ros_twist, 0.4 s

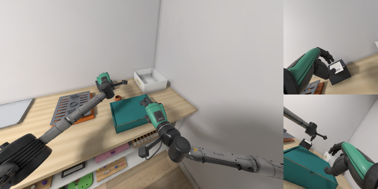R 466 -60 137, 75 22 -63, 60 18 78, 50, tips 15 14 125, 23 79 125, 6 79 125, -10 40 66, -21 40 59. L 763 162 138, 71 10 -69, -63 -34 -70, 22, tips 15 -28 124, 24 -65 125, 7 -65 125, -10 -40 66, -21 -39 60. Base. Head -6 30. Camera 150 -9 479, 79 -9 -61, -10 -99 1

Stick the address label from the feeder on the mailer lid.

right_twist: {linear: {x: 0.000, y: 0.000, z: 0.000}, angular: {x: 0.00, y: 0.00, z: 0.00}}
right_gripper: {position: 0.050}
right_thumb: {thumb_x: 0.000, thumb_y: 0.000, thumb_z: 0.000}
right_index: {index_x: 0.000, index_y: 0.000, index_z: 0.000}
right_middle: {middle_x: 0.000, middle_y: 0.000, middle_z: 0.000}
right_ring: {ring_x: 0.000, ring_y: 0.000, ring_z: 0.000}
right_little: {little_x: 0.000, little_y: 0.000, little_z: 0.000}
left_twist: {linear: {x: 0.049, y: 0.040, z: -0.103}, angular: {x: 0.00, y: 0.00, z: 0.02}}
left_gripper: {position: 0.022}
left_thumb: {thumb_x: 0.000, thumb_y: 0.000, thumb_z: 0.000}
left_index: {index_x: 0.000, index_y: 0.000, index_z: 0.000}
left_middle: {middle_x: 0.000, middle_y: 0.000, middle_z: 0.000}
left_ring: {ring_x: 0.000, ring_y: 0.000, ring_z: 0.000}
left_little: {little_x: 0.000, little_y: 0.000, little_z: 0.000}
cmd_vel: {linear: {x: 0.000, y: 0.000}, angular: {z: 0.000}}
head: {pan: 0.00, tilt: 0.00}
